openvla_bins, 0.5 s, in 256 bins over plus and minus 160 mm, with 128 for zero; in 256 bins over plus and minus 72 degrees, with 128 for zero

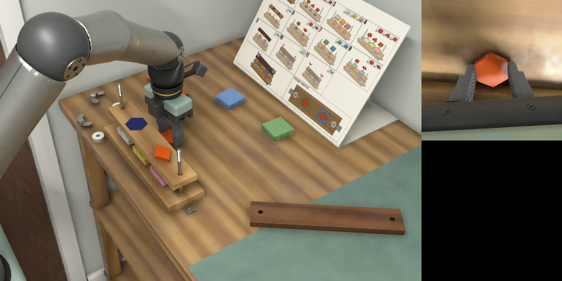R -92 -13 1285, 0 76 65, 68 48 -56, 42. Camera 1662, 0 -76 -65

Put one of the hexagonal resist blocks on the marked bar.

129 84 95 128 117 118 75
